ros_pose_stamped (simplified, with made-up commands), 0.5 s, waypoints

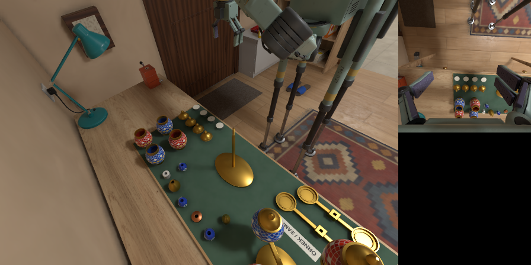R 424 -245 314, 0 0 -100, 0 100 0, 120. Base. Camera 1004 340 664, -34 -57 -75, -76 63 -14
pose: {position: {x: 0.4244, y: -0.2452, z: 0.3136}, orientation: {x: 0.000, y: 1.000, z: 0.001, w: 0.002}}
gripper: {position: 0.1199}
base: {forward: 0.0000, left: 0.0000, turn_left: 0.000}

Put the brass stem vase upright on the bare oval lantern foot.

pose: {position: {x: 0.4266, y: -0.2442, z: 0.3131}, orientation: {x: 0.000, y: 1.000, z: 0.000, w: 0.000}}
base: {forward: 0.0798, left: 0.0284, turn_left: 0.000}
